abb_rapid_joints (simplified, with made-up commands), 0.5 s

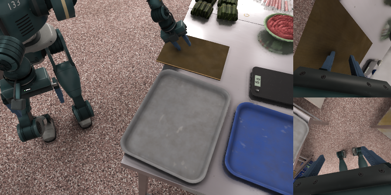R joints 111 2 -91 67 -70 98 -114, 478 43 237, 0 0 -100, 0 -100 0, 110. L joints 13 122 -67 110 45 -26 18, 252 681 32, 28 52 -81, 37 71 59, 43. Torso joints 263. Camera 943 154 833, -51 25 -83, 42 91 2
T_ROB_R: MoveAbsJ [110.9,1.7,-91.3,66.5,-70.5,97.6,-114.1], v10, fine, tool0;
T_ROB_R: g_MoveTo 110.0;
T_ROB_L: MoveAbsJ [13.2,122.0,-67.0,109.6,45.0,-26.2,18.2], v10, fine, tool0;
T_ROB_L: g_MoveTo 42.8;
Set_torso [263.5];

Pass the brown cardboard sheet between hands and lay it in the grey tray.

T_ROB_R: MoveAbsJ [110.9,1.6,-91.3,66.4,-70.5,97.7,-114.1], v10, fine, tool0;
T_ROB_L: MoveAbsJ [23.6,127.0,-74.2,119.6,32.4,-30.4,24.3], v100, fine, tool0;
T_ROB_L: g_MoveTo 45.4;
